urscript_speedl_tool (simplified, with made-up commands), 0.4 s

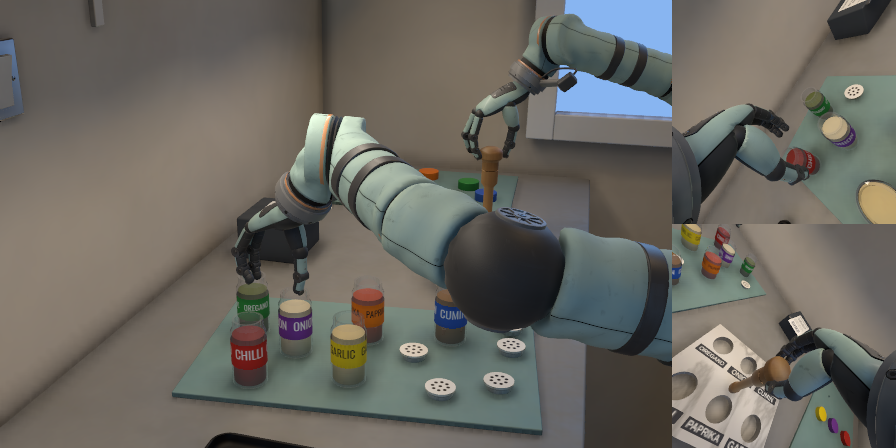R 253 337 1250, 1 100 0, -100 1 0, 31, tips 12 18 104, 20 62 105, 6 62 105. L -76 392 872, 0 100 0, 84 0 -54, 55, tips 12 -5 104, 20 -73 106, 5 -73 105. Base. Camera 530, 0 35 94, 100 1 0

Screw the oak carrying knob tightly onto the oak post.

right: speedl(in_tool([0.001, 0.001, 0.002, 0.00, 0.01, 2.09]), a=5)
right: rq_move(207)
right: set_thumb([0.000, 0.000, 0.000])
right: set_index([0.000, -0.003, -0.002])
right: set_middle([-0.001, -0.004, -0.002])
left: speedl(in_tool([0.000, 0.000, 0.000, 0.00, 0.00, 0.00]), a=5)
left: rq_move(81)
left: set_thumb([0.000, 0.000, 0.000])
left: set_index([0.000, 0.000, 0.000])
left: set_middle([0.000, 0.000, 0.000])
set_base([0.000, 0.000, 0.000])
